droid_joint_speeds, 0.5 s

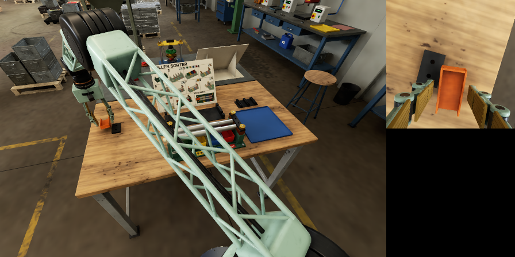R joints -30 62 58 0 60 22, 916 510 63, 0 0 -100, -14 99 0, 72. Torso joints 166. Base. Head -15 45. Camera 59 189 738, 68 -18 -71, -26 -97 0

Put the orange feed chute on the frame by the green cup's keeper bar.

[0.00, 0.01, 0.01, 0.01, -0.03, -0.01, 0.77, 0.000, 0.000, 0.000, 0.000, 0.00, 0.00]
